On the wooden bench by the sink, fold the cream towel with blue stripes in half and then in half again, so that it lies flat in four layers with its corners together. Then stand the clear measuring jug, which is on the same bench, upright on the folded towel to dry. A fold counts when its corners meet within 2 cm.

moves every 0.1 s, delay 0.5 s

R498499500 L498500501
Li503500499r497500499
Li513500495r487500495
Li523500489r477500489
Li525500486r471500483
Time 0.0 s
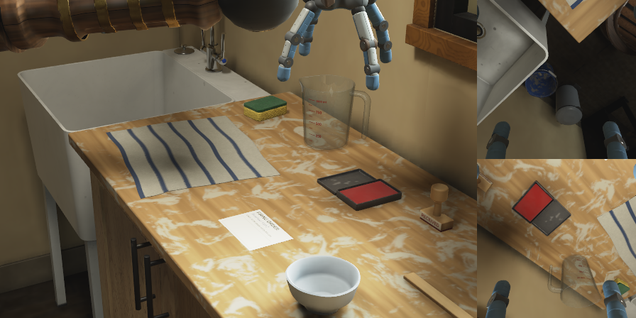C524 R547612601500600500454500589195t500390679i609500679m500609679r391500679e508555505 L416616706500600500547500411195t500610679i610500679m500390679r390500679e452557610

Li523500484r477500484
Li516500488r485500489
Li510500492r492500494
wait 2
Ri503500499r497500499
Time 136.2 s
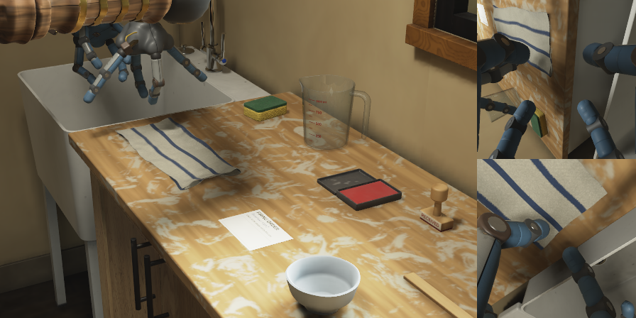C524 R449661697500600500449500586029t500476679i646500658m500524679r355500659e477578596 L420658734536561430417556506084t500552678i552500679m500448679r448500679e421554702

R498538503499501499500
R498540502
R498530501e490516506
R499521499e494510502
R499514498501500500500e495509503
Re497505501
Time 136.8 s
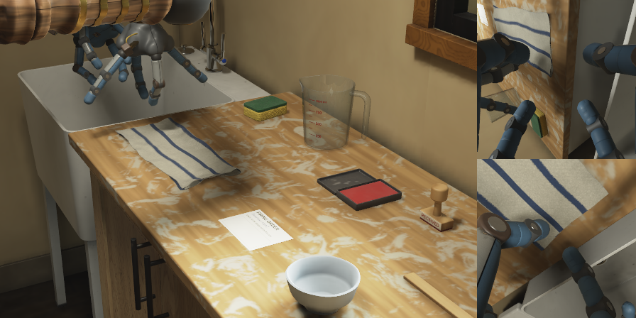C524 R449664697500600500449500586030t500475679i646500658m500525679r355500659e476580596 L421658734536562430417556506084t500552678i552500679m500448679r448500679e422554701

R499502498t500499500
L500499499
hold
Rt500498501
R499501499
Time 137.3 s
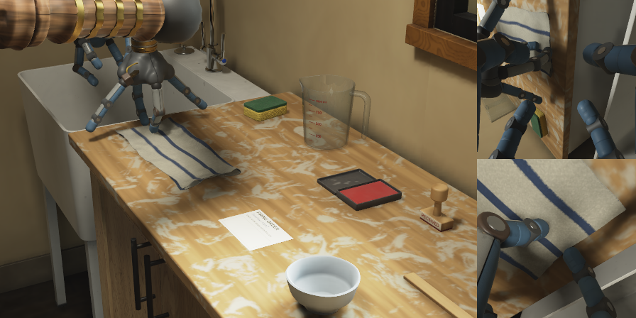C524 R448680698500600499450501587030t500475679i646500658m500525679r355500659e472588598 L421658734536562430417556506084t500552678i552500679m500448679r448500679e422553701

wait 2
Rt500501501m500498500
Rt500503501m500495500
Rt500504500
Rt500504500m500495500
Rt500504500m500495500
Rt500504501m500495500
Rt500504501m500495500
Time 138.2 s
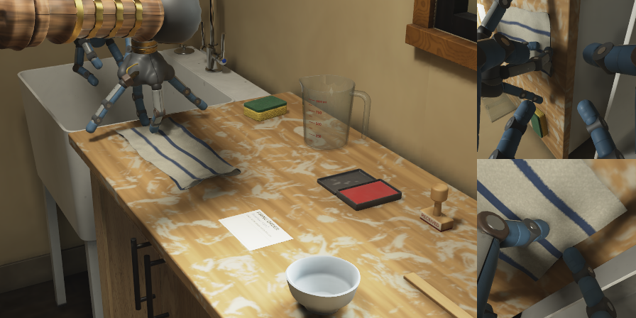C524 R448680698501600499450501587030t500475678i646500658m500525679r355500659e472588598 L421658734536562430417556506084t500552678i552500679m500448679r448500679e422553701

R499501498t500499500m500495500
Rm500495500
Rm500495500
Rm500494500
Rm500494500
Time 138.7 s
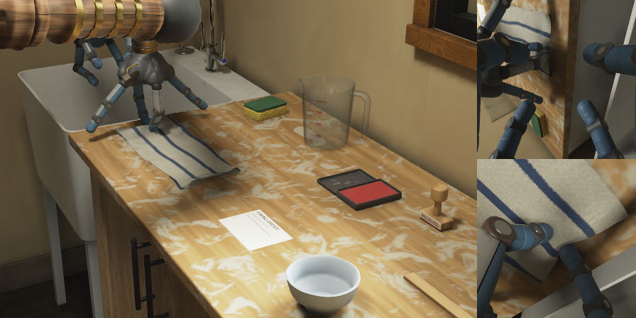C524 R448680698501600499450501587017t500481679i646500658m500518679r355500659e472588598 L421658734536562430417556506084t500552678i552500679m500448679r448500679e422553701

R499501498m500494500
Rm500493501
Rm500493500 L499499499
Rt500506497i498500502m500491494r501500500
Rt500512494i493500506m500485487r504500503
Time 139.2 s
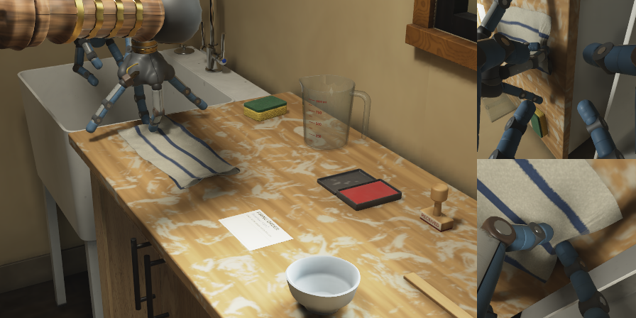C524 R448680698501600500450501587010t500481678i646500658m500511679r355500659e472588598 L421658734536562430417556506084t500552678i552500679m500448679r448500679e422553701

Rt500517491m499480483r507500506
Rt500515492i492500506m499480485r507500506
Ri492500506r506500504
Ri492500506r506500504
Ri492500505r505500503
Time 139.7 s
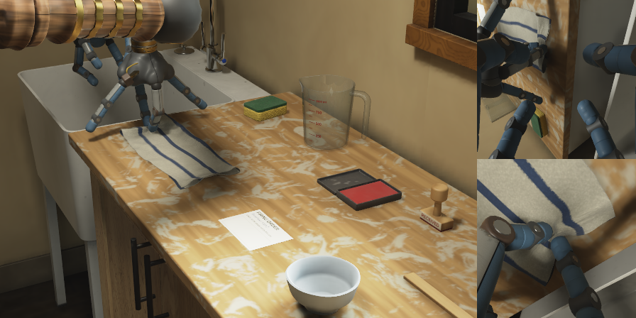C524 R448680698500600500450500587003t500480679i646500658m501502680r356500659e472588598 L420658734536562430417556506084t500552678i552500679m500448679r448500679e422553701

Ri492500505r507500504
R500498498i492500505r507500504
R501492494i492500505r507500504
R503484489i491500505r506500503
R507472484r505500503
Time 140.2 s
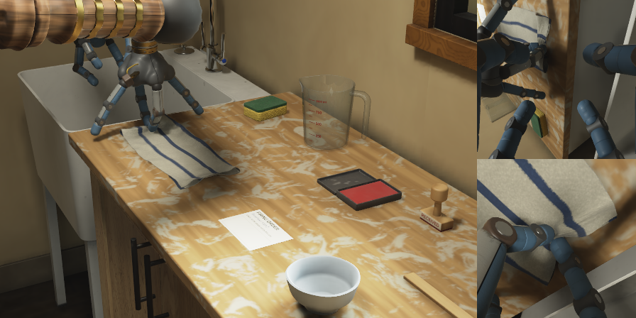C524 R448680698501600500450501587000t500483678i636500666m501503677r367500668e472588598 L421658734536562430417556506084t500552678i552500679m500448679r448500679e422553701

R508466481r504500502
R505477487i496500501r504500502e509488492
Ri497500501r502500501
R499499499i497500501r502500500
hold
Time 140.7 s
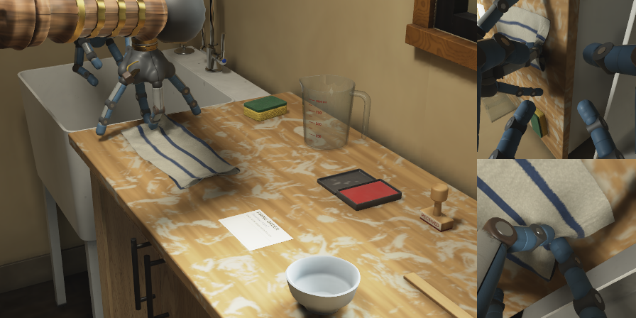C524 R449677696501600500450501587000t500483678i622500674m501503677r377500674e475587596 L420658734536561430417556506084t500552678i552500679m500448679r448500679e422553701

Rr502500500
hold
Rr501500501
hold
hold
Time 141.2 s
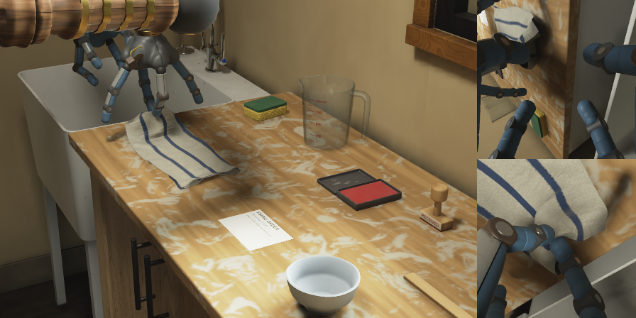C524 R452668691500600500450500587000t500483678i616500677m501503677r382500676e480582592 L421658734536562430417556506084t500552678i552500679m500448679r448500679e422554702

hold
R501498497501500500500
R507492486504499502500
R514484474509498505500e529500460
R520480464512498507500e537496442
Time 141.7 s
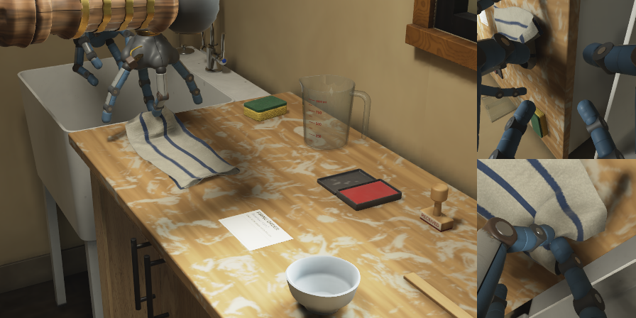C524 R452668691500600500450500587000t500483678i615500677m501503677r384500677e480582592 L421658734536562430417556506084t500552678i552500679m500448679r448500679e422553701

R523479459514498508500e536500432
R524485458514498509500e530511427
R524493457514498509500e522521426 L499499499
R523504455513499509500e514530423
R523513454514500508500e505539422
R523520454514500508500e497542424
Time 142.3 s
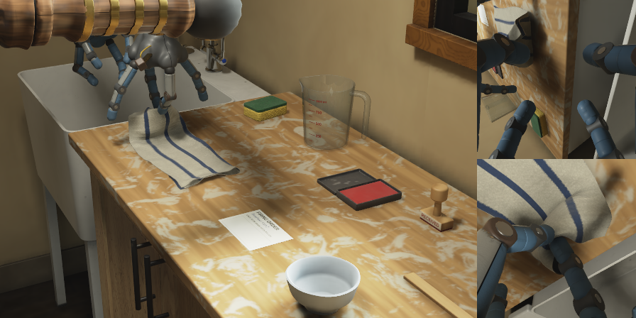C524 R457662683494599511449488585000t500484677i615500677m500503677r384500677e493580576 L421658734536561430417556506084t500552678i552500679m500448679r448500679e422553701

R522524455513500508500e489543430
R521525457512500507500e482542437
R520525459511500507500e477540444
R517521465509500506500e478533456
R513515473507500505500e482525470
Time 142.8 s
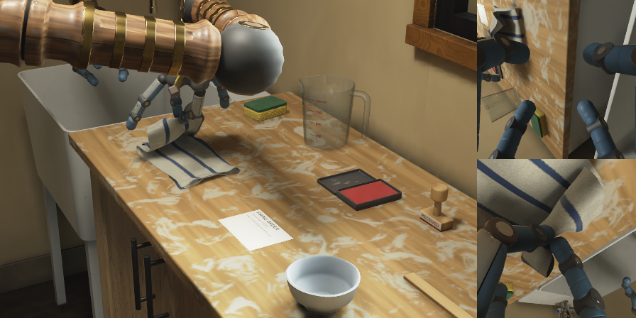C524 R471661661478591535451459577000t500484677i615500677m500503678r384500677e506592533 L420658734536561430417556506084t500552678i552500679m500448679r448500679e421554702

R507509484504500503500
R502504494
hold
hold
hold
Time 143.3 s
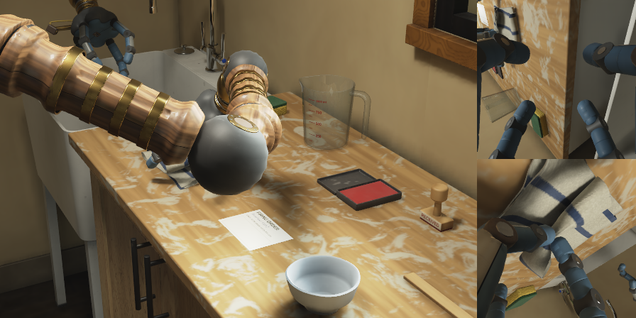C524 R483674640466577554458437565000t500484677i615500677m500503678r384500677e498613498 L421658733536562430417556506084t500552678i552500679m500448679r448500679e421554702

R500499498
R500498497
R501498496
hold
R500499498
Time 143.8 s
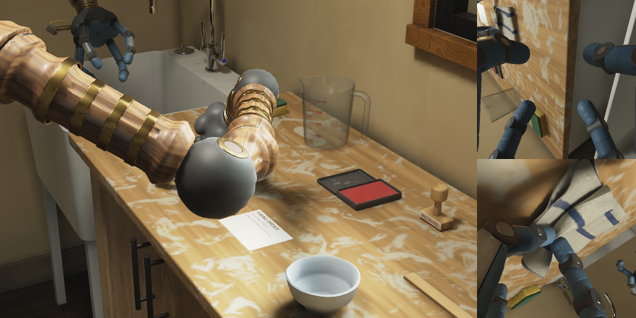C524 R485676636464574556460433563000t500484677i615500677m500504678r384500677e495617493 L421658734536562430417556506084t500552678i552500679m500448679r448500679e421554702

hold
hold
hold
hold
R500498498t500510494i503500499m500483488r497500499
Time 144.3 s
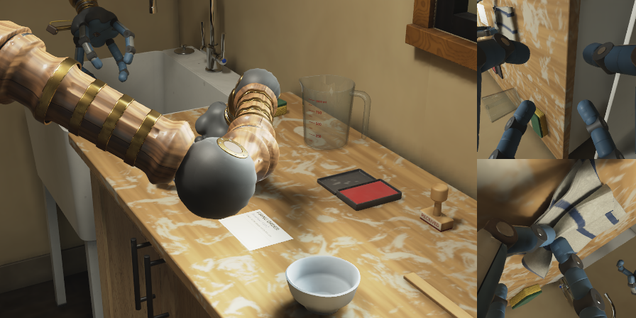C524 R486676635464574556460433563000t500484677i615500677m500504678r384500677e495617493 L421658733536562430417556506084t500552678i552500679m500448679r448500679e421554702

R500497497t500503498i514500493m500497495r486500492
R500497497t500495501i522500487m500514500r477500486
R500497498t500492502i521500487m500520501
R500497498t500491502i518500487m499521502r484500489
R500497497t500495501i512500491m499513502r489500491
R502492492m500505501
R505486488
R508480485499500499500
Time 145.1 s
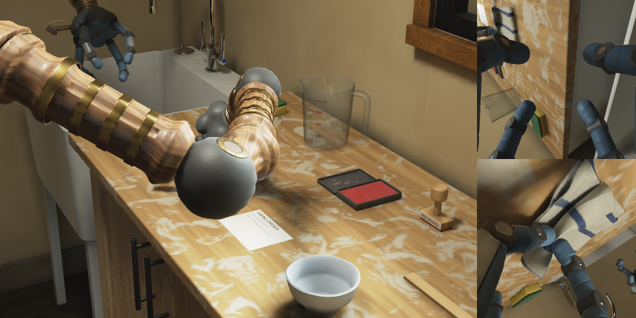C524 R486675635464575556460433563005t500483677i631500669m500508676r368500668e495617492 L421658734536562430417556506084t500552678i552500679m500448679r448500679e421554702

R509476483497500498500m500499500e507479493
R507479487493500496500e514468501
R504484492488501494500e519463513
R503486495486501492500e520461520
R504485496486501492500e519459523
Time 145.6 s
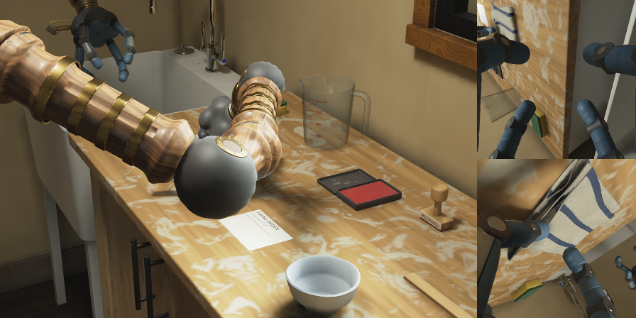C524 R488671631464575556460434563029t500476679i646500658m500525679r354500658e495615489 L421658734536562430417556506084t500552678i552500679m500448679r448500679e421554702

R504485496485501492500e517460526
R503484495485501492500e515461529
R503484495486501492500
R503485496487501493500
R502491497492500496500
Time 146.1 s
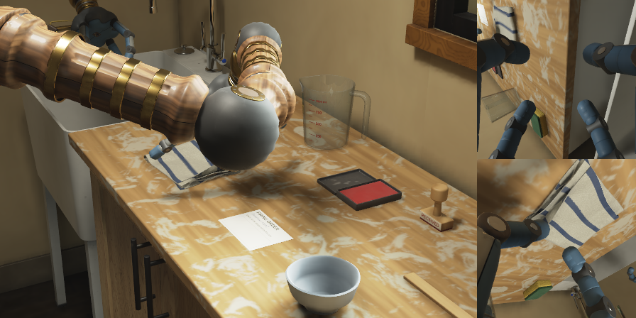C524 R493661626474587542454451574028t500476679i646500658m500524679r354500657e502598491 L421658734536562430417556506084t500552678i552500679m500448679r448500679e421554702

hold
R500499498
R499499498500500500500
hold
Lt500488503i497499503m500504503r503499503
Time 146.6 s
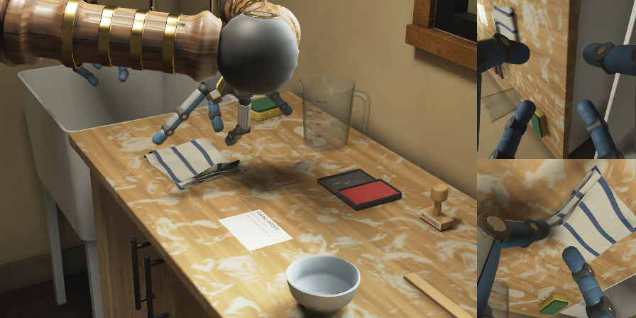C524 R496654623489597519451478584028t500476679i646500658m500524679r354500657e508577504 L421658734536562430417556506084t500552678i552500679m500448679r448500679e421554702

Lt500464502i494498507m500508508r506498507
Lt500440493i486496509m500515509r515497509
R500499499 Lt500432479i479496506m499519507r521497506
Lt500454480i485496504m499515503r515498503
Lt500478487i491498501r509499501
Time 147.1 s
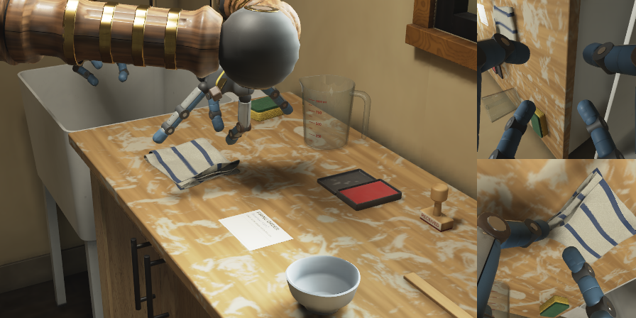C524 R496654623489598518450479584028t500476679i646500658m500524679r354500657e509576506 L421658734536562430417556506084t500552679i552500679m500448679r448500679e421554702

Lt500493494i494499500r506500500
Lt500502501i494501496m500505496r506501497
Lt500513510i492503483m501507482r509502483
Lt500517512i495504460m501504459r506503460
Lt500520513i507504450m501499449r494503449
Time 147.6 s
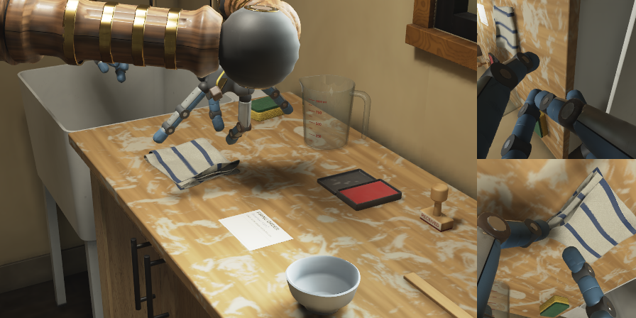C524 R496654623489598518450479584028t500476679i646500658m500524679r354500657e509576506 L421658734536562430417556506000t500476664i536495690m499465690r465497689e421554702

Lt500518511i512503461m501497457r487502460
Lt500512506m500496480
Lt500506503m500494497
Li503500497m500497497r497500498
R498500499 L500499495501499500500
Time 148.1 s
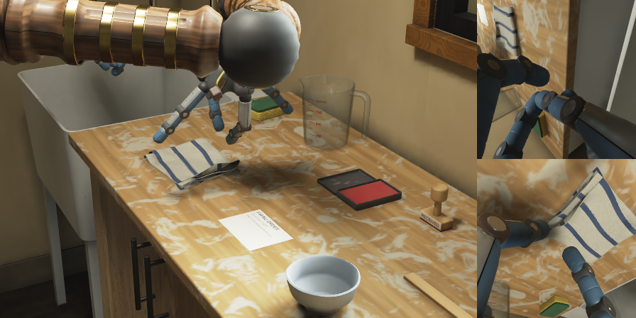C524 R496654623489598518450479584028t500476679i646500658m500524679r354500657e509576506 L421658734536562430417556506000t500481667i521498663m499467670r480499663e421554702

R491503502502500501500 L506499478503496502500i501500499
R484505505504500502500 L513498459505494504500e526480462
R481506505506500502500 L516498449506493505500e529475452
R481506504506500502500 L516498448507492505500e526476450
R481507506505500503500 L515499450507492505500e523479449
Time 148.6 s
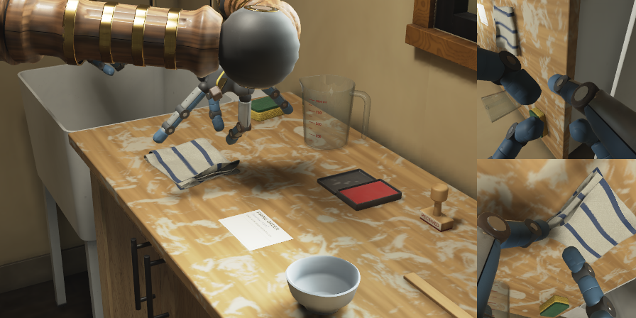C524 R496654623489598518450479584028t500476679i646500658m500524679r354500657e509576506 L421658733536562430417556506014t500500679i534500633m500466634r466500632e421554702

R481506508505500503500 L515499451506493505500e520479447
R480507508506500503500 L515499451506493505500e517480444
R481507507506500503500 L515499451506493505500e514480441
R482508506507500503500 L515499450506492506500e510480439
R484510505506500503500 L515499450506492505500e507481437
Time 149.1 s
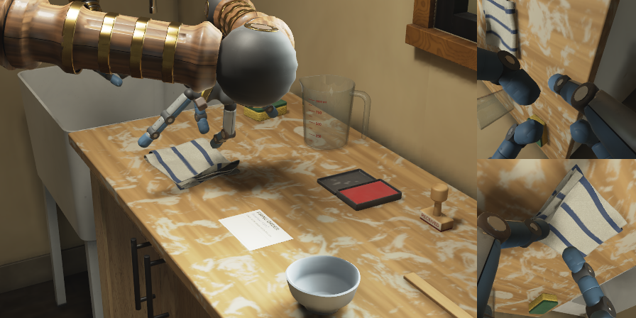C524 R487657626485596526452470582028t500476679i646500658m500524679r354500657e508581504 L429658712540571442413549499014t500500679i534500632m500466632r466500632e434543683

R485513505504500502500 L515500450507492505500e502482436
R485513506 L516502452507492505500e498483434
R488513506 L516507453505494504500e497491440
R490513505 L515513455504496503500
R493512504 L515519457503497502500e500521441
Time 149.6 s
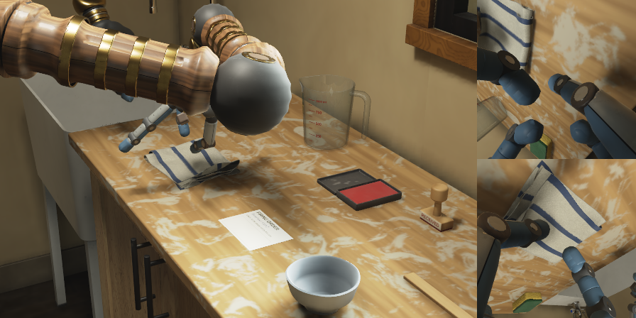C524 R477661630479591536454459579028t500476679i646500658m500524679r354500657e506590502 L439659686539581457409540491014t500500679i534500632m500466632r466500632e444530652

R494510503 L514523459502498502500e501541431
R496508502 L512525466501498501500e500549435
R496507501 L510525473501498500500e497549447
R496507502 L505522486e498542466
R496506503 L500518496e501530486
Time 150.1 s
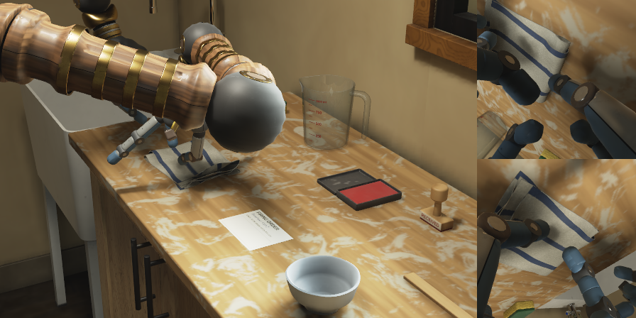C524 R471669632478590537454456578028t500476679i646500658m500524679r354500657e505597504 L450663660537588470407533483014t500500679i534500632m500466632r466500632e445523618

L499510500
L499503501
hold
R499499499
hold
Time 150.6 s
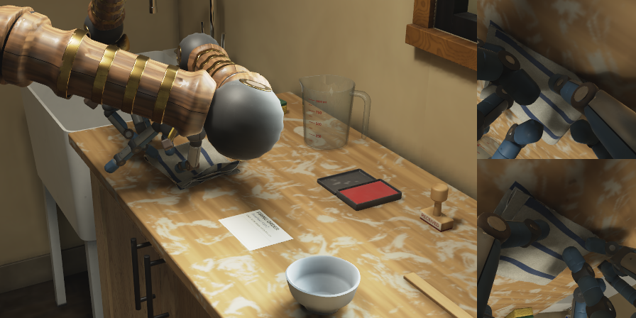C524 R469674633478590538454456577028t500476679i646500658m500524679r354500657e504600505 L456676646535590473407531482014t500500679i534500632m500466632r466500632e445546587

hold
R498500502 L498500502
L498500503
R498499502
hold
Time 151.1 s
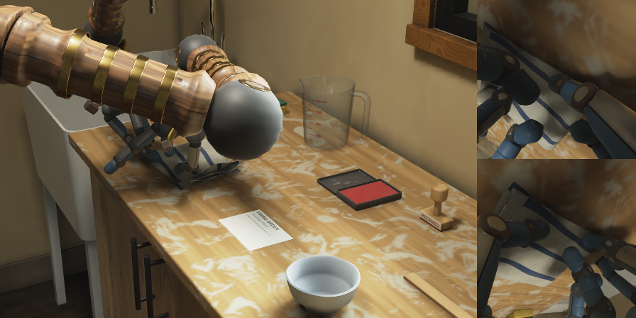C524 R469674633478590538454456578028t500476679i646500658m500524679r354500657e504601505 L456678646536589473407532481014t500500679i534500632m500466632r466500632e446549586

hold
hold
R499502500 L499502500
R499505500 L499504500
R498506500 L499505501
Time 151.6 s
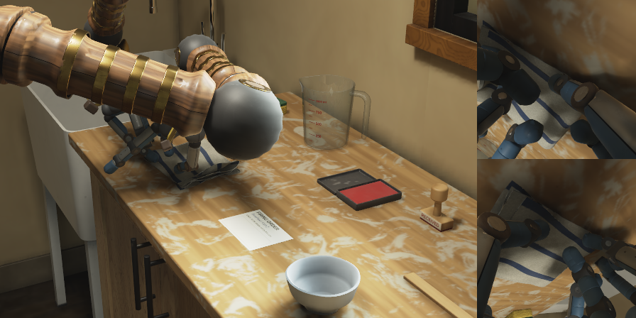C524 R469674634478590538454456578028t500476679i646500658m500524679r354500657e504601506 L456678647536589473407532481014t500500679i534500632m500466632r466500632e446550587

R498504501 L498503501
R499503501 L498502500
R499502500 L498502500
L499502501
hold
hold
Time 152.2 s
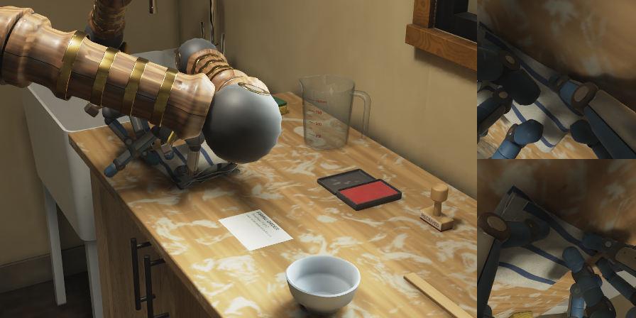C524 R469676634478590538454456578028t500476679i646500658m500524679r354500657e503602506 L456680647536589473407532482014t500500679i534500632m500466632r466500632e446551587

R498500501t500499501 Lt500503502
Lt500504502
L498502500
Lt500505502
R500500500 L498502500t500506503
R501500498
R501500498t500498501 Lt500507504
R500500498e501497498
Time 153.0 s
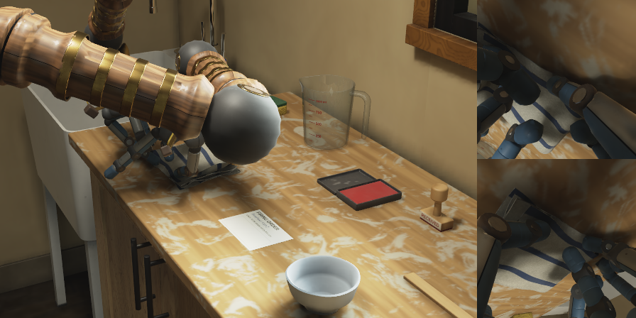C524 R469677634478590538454457578027t500477678i646500658m500524679r354500657e503603506 L456680647536589473407532482012t500498678i534500632m500466632r466500632e446552587

R500500498 Lt500508505
R501500498t500497502
Rt500496502 Lt500509505
R500500499 Lt500510505
Lt500511505
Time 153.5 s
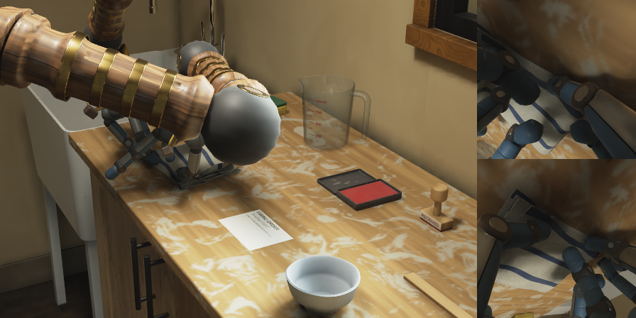C524 R469677633478590538454456578026t500478678i646500658m500524679r354500657e503603505 L456680647536589473407532482011t500497677i534500632m500466632r466500632e446552587

Rt500495502
Lt500512505
hold
R499499501t500495502 L498501500t500512506
R499493501 L498495500
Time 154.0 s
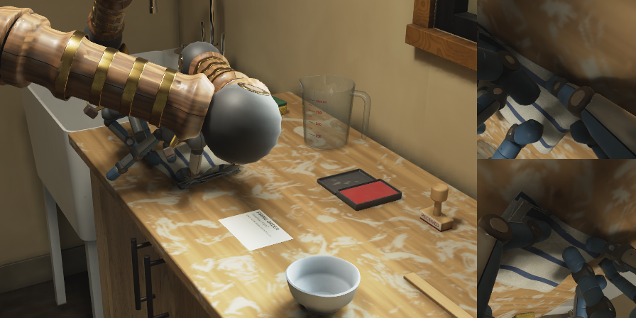C524 R470677632478590538454456577026t500478679i646500658m500524679r354500657e503602504 L456680647536589473407532482011t500497678i534500632m500466632r466500632e446552587

R499487501t500495502 L499488501t500511506
R503481503t500498500 L504482503e498485502
R508480508t500502499 L511479506500501500500t500499500e499482505
R516486513500499500500t500504498 L519485512t500492496e501489507
R522494517t500503499 L525494516t500491495e504498511
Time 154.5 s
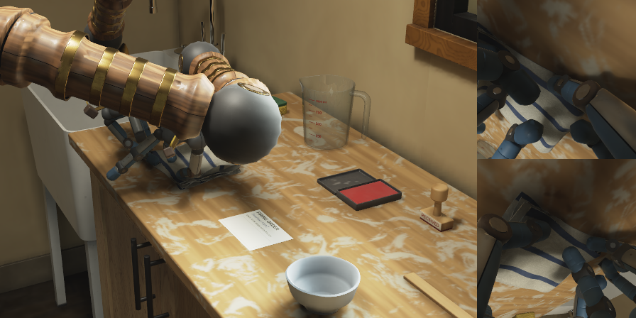C524 R470677632478590538454456577027t500477679i646500658m500524679r354500657e503601504 L456680647536589473407532482013t500499678i534500632m500466632r466500632e446552587

R525498519 L528499517t500493496e506503514
R524498520 L528499517e507504515
R522499518 L525504515e507508515
R519501515 L521508513e507512514
R513506510 L512512508e506514511
